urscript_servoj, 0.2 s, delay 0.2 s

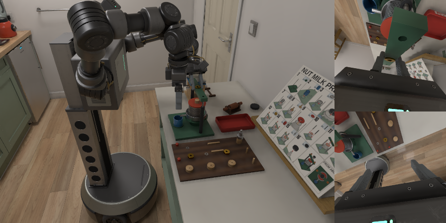R joints -17 142 34 108 -76 48 139, 423 -387 344, 0 0 -100, 0 -100 0, 110. L joints 102 12 -83 97 -56 5 103, 526 -109 234, 13 -66 -74, 98 19 0, 31. Torso joints 642. Base. Camera 403 -1100 768, -2 83 -56, 100 2 -2
servoj([-0.2928, 2.4846, 0.5937, 1.8929, -1.3330, 0.8431, 2.4210]) # right
rq_move(0) # right
servoj([1.7748, 0.2017, -1.4511, 1.6866, -0.9726, 0.0916, 1.7925]) # left
rq_move(182) # left
set_torso([0.642])
set_base([0.000, 0.000, 0.0000])

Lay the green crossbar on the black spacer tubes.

servoj([-0.2917, 2.4840, 0.5942, 1.8945, -1.3331, 0.8429, 2.4220]) # right
servoj([1.7560, 0.2044, -1.4574, 1.6954, -0.9635, 0.0733, 1.7853]) # left
rq_move(255) # left
set_base([0.000, 0.000, 0.0006])
